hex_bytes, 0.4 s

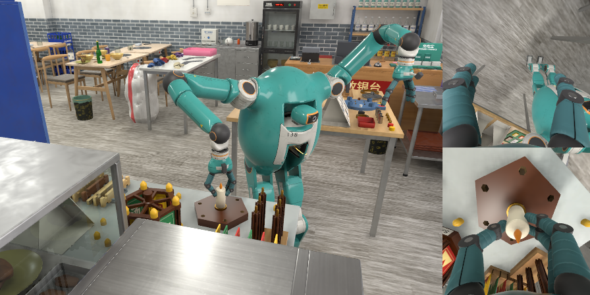R -2 657 1124, 1 100 3, 93 -2 38, 26, tips 0 -22 144, 12 21 146, -12 21 146. L 735 386 1413, 0 100 0, -93 0 -38, 126, tips 0 75 145, 12 -74 147, -12 -74 147. Base. Camera 756, 0 39 92, 100 0 0

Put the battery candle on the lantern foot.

7F87FF862800800800E9B800800800800800800800800800800800800800800800000800800800800800800800800800800800800
